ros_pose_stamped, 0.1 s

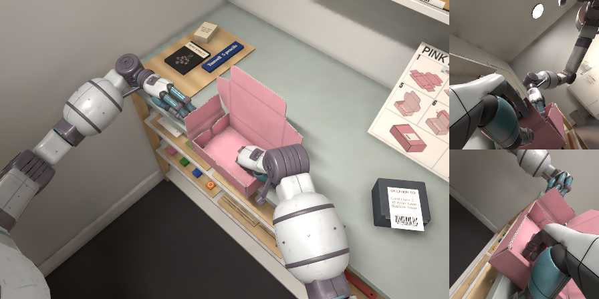R 753 94 826, 25 -2 -97, 0 100 -2, 80, tips 21 8 153, 30 108 154, 5 109 155. L 716 367 898, 15 -79 -60, -2 60 -80, 25, tips 21 -35 154, 30 -81 155, 7 -80 155. Base. Camera 339 -284 1780, 35 45 -82, 72 -69 -7
right_pose: {position: {x: 0.7528, y: 0.0945, z: 0.8259}, orientation: {x: -0.003, y: 0.992, z: -0.008, w: 0.124}}
right_gripper: {position: 0.0802}
right_thumb: {thumb_x: 0.0208, thumb_y: 0.0077, thumb_z: 0.1529}
right_index: {index_x: 0.0297, index_y: 0.1081, index_z: 0.1543}
right_middle: {middle_x: 0.0054, middle_y: 0.1086, middle_z: 0.1546}
left_pose: {position: {x: 0.7162, y: 0.3672, z: 0.8985}, orientation: {x: -0.042, y: 0.893, z: -0.444, w: 0.061}}
left_gripper: {position: 0.0251}
left_thumb: {thumb_x: 0.0215, thumb_y: -0.0348, thumb_z: 0.1537}
left_index: {index_x: 0.0300, index_y: -0.0805, index_z: 0.1550}
left_middle: {middle_x: 0.0066, middle_y: -0.0802, middle_z: 0.1546}
base: {forward: 0.0000, left: 0.0000, turn_left: 0.000}

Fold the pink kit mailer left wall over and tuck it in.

right_pose: {position: {x: 0.7537, y: 0.0925, z: 0.8123}, orientation: {x: -0.005, y: 0.992, z: -0.030, w: 0.124}}
right_gripper: {position: 0.0795}
right_thumb: {thumb_x: 0.0209, thumb_y: 0.0078, thumb_z: 0.1529}
right_index: {index_x: 0.0316, index_y: 0.1062, index_z: 0.1554}
right_middle: {middle_x: 0.0054, middle_y: 0.1084, middle_z: 0.1546}
left_pose: {position: {x: 0.7262, y: 0.3505, z: 0.9020}, orientation: {x: -0.037, y: 0.894, z: -0.441, w: 0.064}}
left_gripper: {position: 0.0258}
left_thumb: {thumb_x: 0.0214, thumb_y: -0.0350, thumb_z: 0.1536}
left_index: {index_x: 0.0300, index_y: -0.0806, index_z: 0.1550}
left_middle: {middle_x: 0.0056, middle_y: -0.0812, middle_z: 0.1546}
base: {forward: 0.0001, left: 0.0000, turn_left: 0.000}
